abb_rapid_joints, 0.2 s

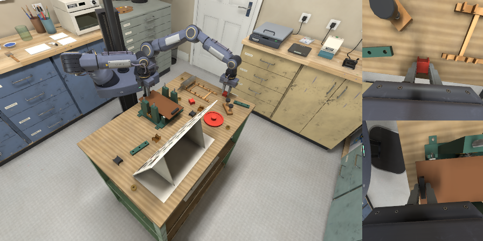R joints 2 60 65 97 -63 84 -31, 396 40 85, 0 0 -100, 92 39 0, 16. L joints 36 51 13 46 -28 75 -87, 550 545 29, 0 0 -100, -89 -45 0, 28. Torso joints 482. Base. Camera 1230 -195 777, -58 34 -74, 47 88 4
T_ROB_R: MoveAbsJ [2.1,59.6,64.8,97.2,-62.7,84.2,-30.7], vmax, fine, tool0;
T_ROB_R: g_MoveTo 15.7;
T_ROB_L: MoveAbsJ [36.4,50.6,12.9,45.9,-28.4,75.3,-87.4], vmax, fine, tool0;
T_ROB_L: g_MoveTo 27.9;
Set_torso [482.0];
Set_base [0.0,0.0,0.0];

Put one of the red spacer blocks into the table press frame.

T_ROB_R: MoveAbsJ [2.1,59.7,64.8,97.2,-62.6,84.2,-30.7], vmax, fine, tool0;
T_ROB_R: g_MoveTo 23.6;
T_ROB_L: g_MoveTo 18.6;
Set_base [0.0,0.1,0.0];
